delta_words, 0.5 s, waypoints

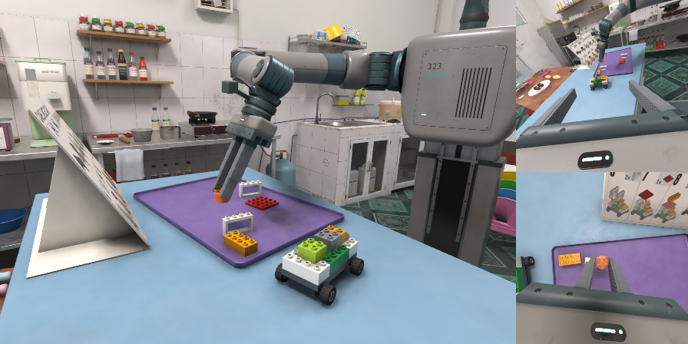R -72 203 610, -40 89 -20, -46 -1 89, 30. L 446 26 320, -82 35 45, 52 17 83, 128. Base. Camera 1135, 0 26 97, 100 -1 0

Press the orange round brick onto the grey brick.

R right 147 up 19 near 122 ccw 7 close 10 L right 1 tipaway 0 B500500500
